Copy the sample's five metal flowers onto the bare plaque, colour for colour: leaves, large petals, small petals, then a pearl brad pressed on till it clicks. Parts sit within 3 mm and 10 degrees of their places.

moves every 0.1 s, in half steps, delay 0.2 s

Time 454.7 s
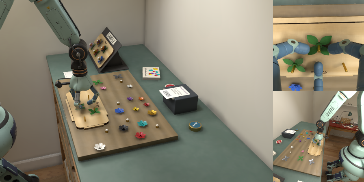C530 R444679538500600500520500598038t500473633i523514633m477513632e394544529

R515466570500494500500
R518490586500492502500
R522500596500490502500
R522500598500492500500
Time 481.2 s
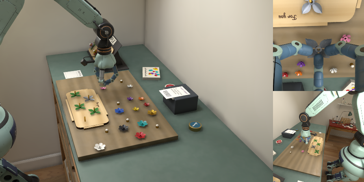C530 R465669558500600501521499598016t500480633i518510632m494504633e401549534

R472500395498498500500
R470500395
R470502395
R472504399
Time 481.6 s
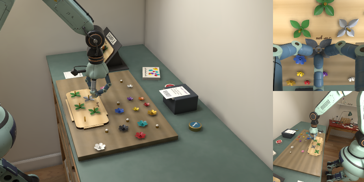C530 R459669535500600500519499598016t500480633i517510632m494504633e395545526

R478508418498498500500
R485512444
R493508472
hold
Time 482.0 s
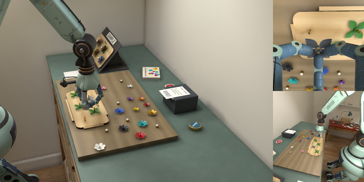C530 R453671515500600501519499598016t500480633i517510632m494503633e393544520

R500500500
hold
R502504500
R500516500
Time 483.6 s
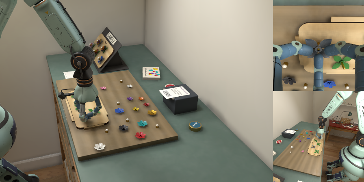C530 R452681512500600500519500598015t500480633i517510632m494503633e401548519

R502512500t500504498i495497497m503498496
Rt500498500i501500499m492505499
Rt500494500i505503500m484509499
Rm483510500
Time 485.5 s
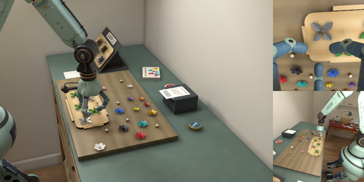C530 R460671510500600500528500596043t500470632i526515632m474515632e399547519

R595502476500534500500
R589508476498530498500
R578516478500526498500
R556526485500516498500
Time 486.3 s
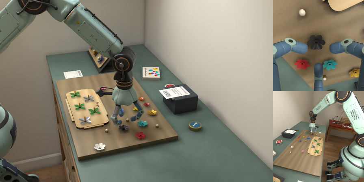C530 R489677502500600500557500582044t500470632i526515632m474515632e419563514

hold
R498518498500498500500
R494538494500496500500
R496540494
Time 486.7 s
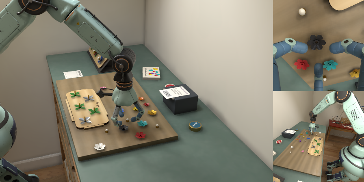C530 R489679502500600500556500583044t500470632i526515632m474515632e419564514

R498530498
R500516500
hold
hold
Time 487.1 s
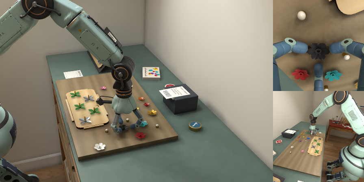C530 R488686501500600500555500583044t500470632i526515632m474515632e422566513

Rt500507500i496498500m504497500
hold
Ri496498500m504497500
Rt500503500i496497500m504498500
Ri496497500m504498500
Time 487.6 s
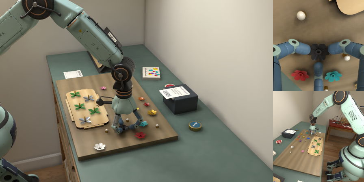C530 R488685501500600500555500583033t500477632i522513632m478512632e422566513

Rt500502500i496498500m504498500
Rt500498500i500500501m502499500
R500502500t500500499i497498498m503499498
Rt500502498i495497497m505498497
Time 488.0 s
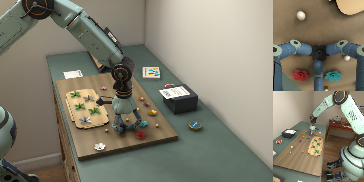C530 R488685501500600500555500583030t500478633i520512633m480511633e422566513

hold
Rt500503499m505497498
hold
hold
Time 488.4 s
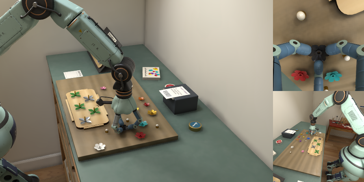C530 R488686501500600500555500583029t500477632i520511633m481511632e422566513

R500480500500498500500
R498456502500494500500
R492430506500486500500
R482420516500478500500
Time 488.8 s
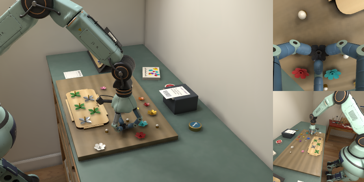C530 R488681502500600500554500584029t500477633i520511633m481511633e420564513

R457440537500474500500
R435470557500474500500
R425490566500476500500
R423498568500478502500
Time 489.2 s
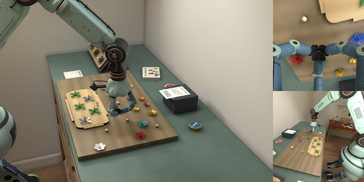C530 R479669509501600500538500593029t500477633i520511633m481511633e409554518

R421502566500478502500
R427504562500480502500
R441508551502486502500
R459512535
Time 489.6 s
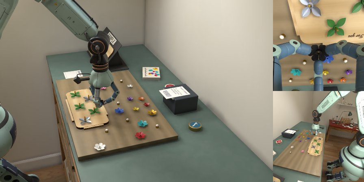C530 R463669524501600499522501597029t500477633i520511633m481511633e398546523

R480508518
hold
R500500500500500500500
hold
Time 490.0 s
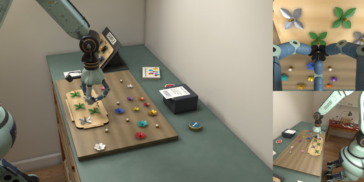C530 R457670529500600500520500598029t500477633i520511633m481511633e395545525

Rt500504498m504497497
R502502500
R502516500
R502530500
R502532500
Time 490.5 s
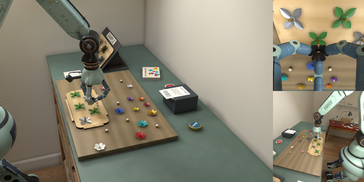C530 R457672529500600500520500598029t500477633i519511633m481511632e397546525

R500526500
R500520498
R500516498
R500510500
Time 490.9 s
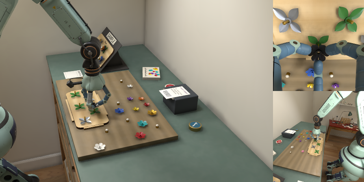C530 R457678528500600500520500598029t500477633i519511633m481510632e401548525

hold
hold
R500502500i497497499
R498496500
R498496500
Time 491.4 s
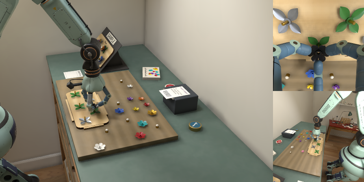C530 R457678528500600500520500598029t500477632i519511632m481511632e401548525

R496498500
R498502500
R500504500
R500506500
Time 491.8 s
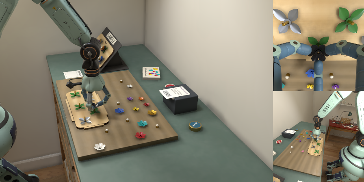C530 R457677528500600500520500598029t500477632i520511632m481511632e400548525

R500508500
hold
hold
hold
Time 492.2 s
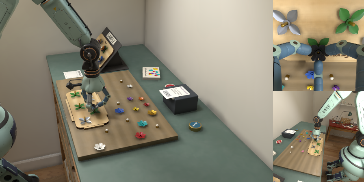C530 R457679528500600500520500598029t500477632i520511632m481511632e401548525

R500512500
R500522500t500503498i497498499m503498498
R500518500t500501500i499499500m501499500
Rt500499500i501501500m499501500
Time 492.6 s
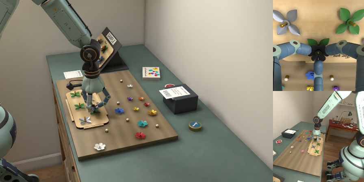C530 R457681529500600500520500598029t500477632i520511632m481511632e403549526

Rt500496500i503502500m497502500
Rt500494501i505503500m495503500
Rt500495500
Rt500498500
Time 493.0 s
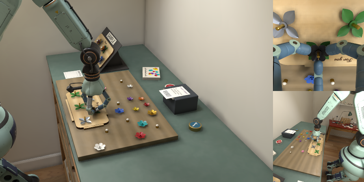C530 R457682529500600500520500598033t500475633i521512632m479512632e403550526

hold
hold
hold
R500474500
R506450496500498500500t500498500i501501500m498501500
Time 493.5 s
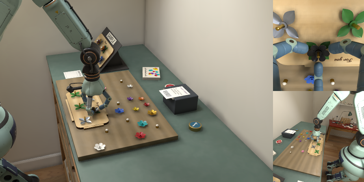C530 R457682529500600500520500598040t500472633i524514632m476514632e403550526

R530450477500492500500
R559462455500484500500i501501500
R577480440500480500500
R585494434500478500500
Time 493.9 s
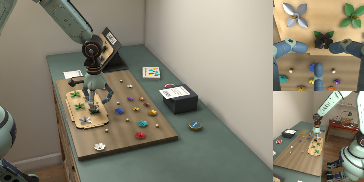C530 R463672524500600500514500599043t500470633i525515632m474515632e401548523

R587500432500478500500
R585500434500478500500
R583500434498478498500
R583502434498478498500
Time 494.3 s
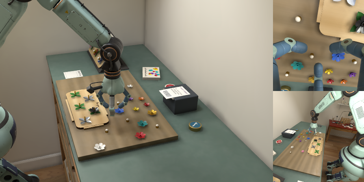C530 R482671509499600501497499600044t500470633i526515633m474515632e412557517

R583506436500478498500
R581512438500480498500
R561526453500486498500
R535534475
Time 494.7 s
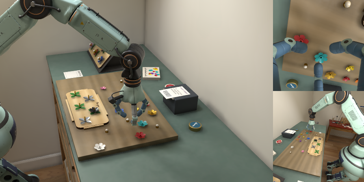C530 R500673494499600500480499598044t500470633i526515633m474515632e424570509

R514522490
hold
hold
hold
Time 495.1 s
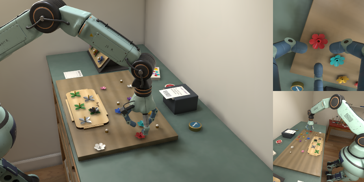C530 R505677491500600501478499598044t500470633i526515633m474515632e428576507

R496520498
R494540496500496500500
R494542496
R498532498
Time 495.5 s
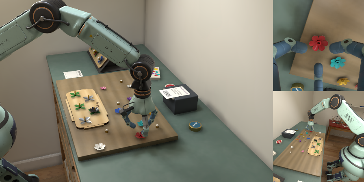C530 R504681490500600500477500597044t500470633i526515633m474515632e429577507

R500518500
hold
hold
Rt500506500i496498500m504498500
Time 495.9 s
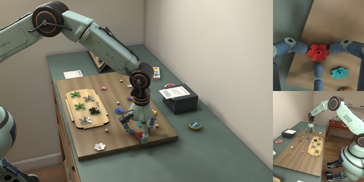C530 R504686490500600500476500597044t500470633i526515633m474515632e430579507

hold
Rt500506500i496498500m504498500
Rt500504500i496497500m504498500
Ri496497500m504498500
Rt500503500i500499500m504498500
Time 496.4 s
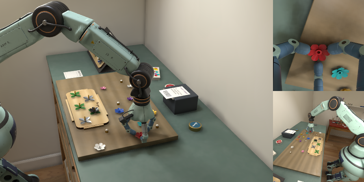C530 R504686490500600500476500597034t500476633i522513632m478513632e430579507

Rt500498500i501501500m504498500
Rt500500499i498499499m501499499
Rt500502498i494497497m503497497
Rm503498497
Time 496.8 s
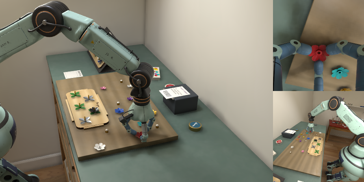C530 R504686490500600500476500597030t500477633i521512633m481511633e430579507

Rm505498498
Ri495497498
hold
hold
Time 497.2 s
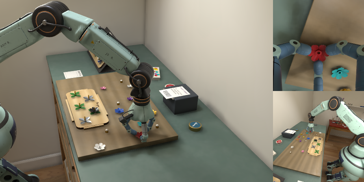C530 R504686490500600500476500597029t500477632i519511632m481511632e430579507

R500480500500502500500
R498454502500504500500
R490428506500510500500
R478418516500514500500
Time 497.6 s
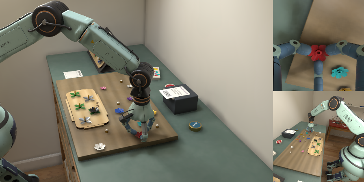C530 R504683490500600500478500597029t500477632i520511633m481511633e429576507

R453440535500516500500
R427472554500516502500
R415492564500516502500
R415498564500514502500
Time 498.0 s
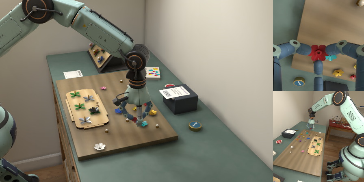C530 R496669496501600500488500599029t500477632i519511633m481511633e419563512

R415500566500514502500
R415500564500514502500
R413500564500514502500
R413502564500514502500
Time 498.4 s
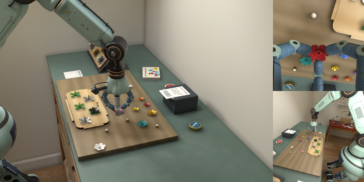C530 R475668512501600500500500600029t500477632i519511633m481511633e406551519

R413502564500514502500
R415500564502514502500
R415500564502514502500
R419504560500514502500
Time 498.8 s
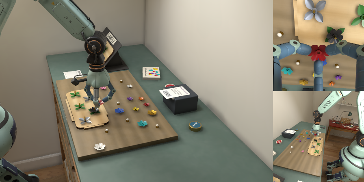C530 R459668524500600499510501600029t500477632i519511633m481511633e394544524

R435508547
R455512533502504500500
R480510518
hold
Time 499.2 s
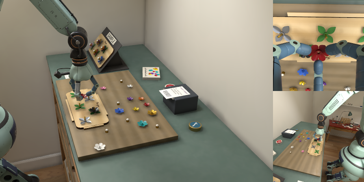C530 R443669536500600499518501598029t500477632i519511633m481511633e386540527

R500500500
hold
R500502500
R500516500
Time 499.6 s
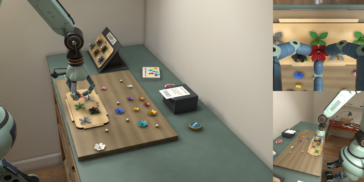C530 R441670537500600500518500598029t500477632i519511633m481511633e386540527

R500528500
R500530500
R500526500
R500520500
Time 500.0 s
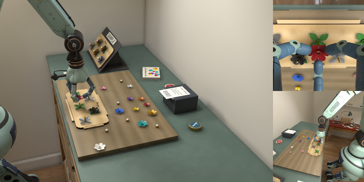C530 R441675537500600500518500598029t500477632i519511633m481511633e389542528

R500516500
R500508500
R500504500
hold
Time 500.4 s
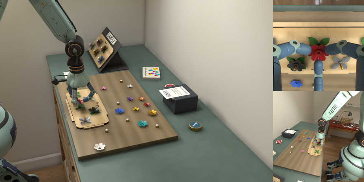C530 R441679537500600500518500598029t500477632i520511632m481511633e392544528

hold
R500512500
R500522500t500502499i496498498m504499498
R502516500t500501499i499499499m501500499
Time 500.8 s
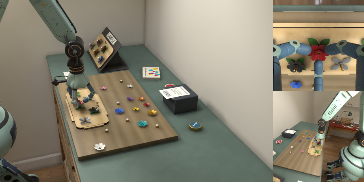C530 R441680537500600500518500598029t500477632i519511632m481511633e393544528

Rt500499500i501501500m499501500
Rt500497500i503502500m497502500
Rt500494500i505503500m495503500
Rm495503500
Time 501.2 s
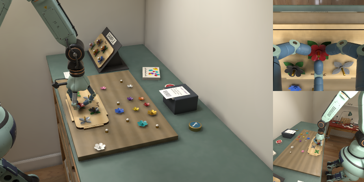C530 R441682537500600500518500598031t500476632i521512632m480511632e395545529

hold
hold
hold
Rt500501500
hold
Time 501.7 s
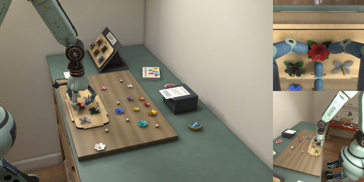C530 R441682537500600500518500598041t500472632i525514632m476514633e395545529

hold
R500478500
R504456500t500498500i501501500m498501500
R530452497500506500500
R560460493500512502500
R586476492500516502500
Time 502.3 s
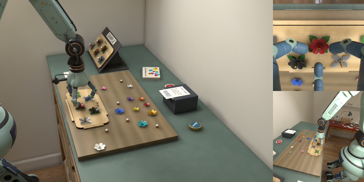C530 R445673537501600500521500598044t500470632i526515633m474515633e390543528

R598492490500518500500
R600500490500520500500
R600500490500520500500
R598500490500520498500
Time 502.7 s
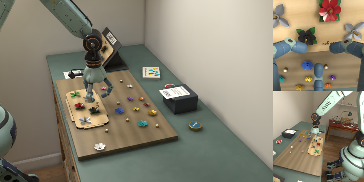C530 R464671535499600500533500594044t500470632i526515633m474515633e401548527

R598500490500520498500
R598500490500520498500
R602502490500520498500
R600502488500518498500
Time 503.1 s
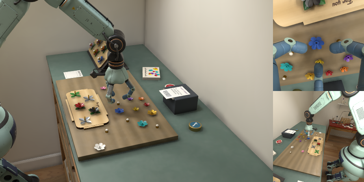C530 R485671533499600500547500588044t500470632i526515633m474515633e414559527

R598502488500518498500
R596506490500518498500
R590514492500518498500
R566526493
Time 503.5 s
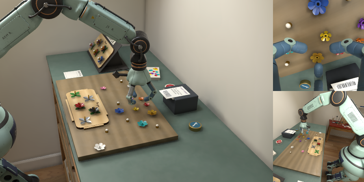C530 R510673530499600500560500580044t500470632i526515633m474515633e427574525

R538532497
R516520498500500498500
R504506500
hold
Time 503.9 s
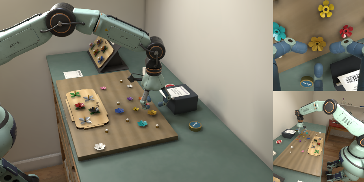C530 R517678529499600500563500578044t500470632i526515633m474515633e435586525

R500500500
R502504500
R502520498
R500536496
